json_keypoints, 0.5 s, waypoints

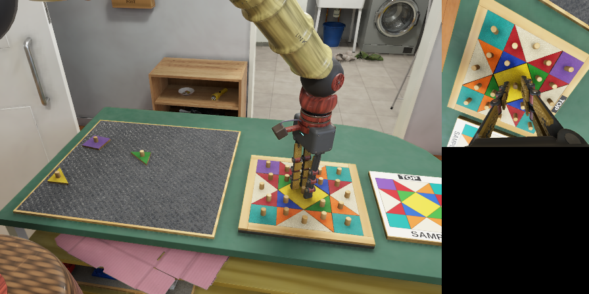R 567 -452 889, 0 0 -100, 86 52 0, 28. Camera -115 -404 1430, 82 19 -55, 22 -98 -1
{"arm": {"points": [567.1, -452.5, 1008.5, 546.3, -464.5, 888.6, 587.3, -439.7, 888.5]}}

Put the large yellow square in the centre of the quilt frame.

{"arm": {"points": [558.6, -445.1, 1046.5, 537.8, -457.2, 926.5, 578.9, -432.4, 926.5]}}
